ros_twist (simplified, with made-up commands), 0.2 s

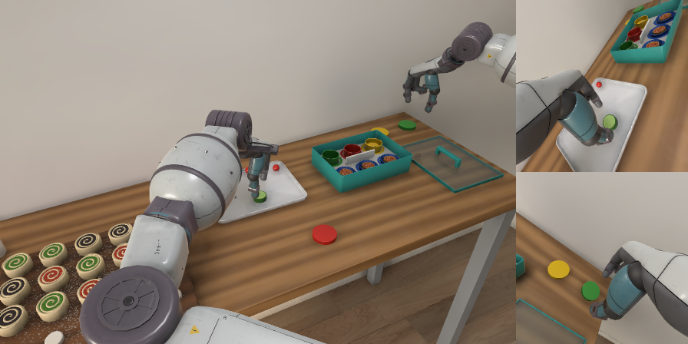R 901 -461 107, 0 0 -100, 100 0 0, 41, tips 22 15 153, 21 101 155, 9 54 92. L 840 167 60, 0 0 -100, -71 71 0, 34, tips 21 -20 154, 21 -96 155, 9 -54 93. Camera 103 528 676, 73 -36 -58, -47 -88 -5

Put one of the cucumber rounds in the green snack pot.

right_twist: {linear: {x: 0.000, y: 0.000, z: 0.000}, angular: {x: 0.00, y: 0.00, z: 0.00}}
right_gripper: {position: 0.041}
right_thumb: {thumb_x: 0.000, thumb_y: 0.000, thumb_z: 0.000}
right_index: {index_x: 0.000, index_y: 0.000, index_z: 0.000}
right_middle: {middle_x: 0.000, middle_y: 0.000, middle_z: 0.000}
left_twist: {linear: {x: 0.000, y: -0.001, z: -0.109}, angular: {x: 0.00, y: 0.00, z: 0.00}}
left_gripper: {position: 0.026}
left_thumb: {thumb_x: 0.000, thumb_y: -0.025, thumb_z: 0.000}
left_index: {index_x: 0.005, index_y: 0.025, index_z: 0.000}
left_middle: {middle_x: 0.000, middle_y: 0.000, middle_z: 0.000}
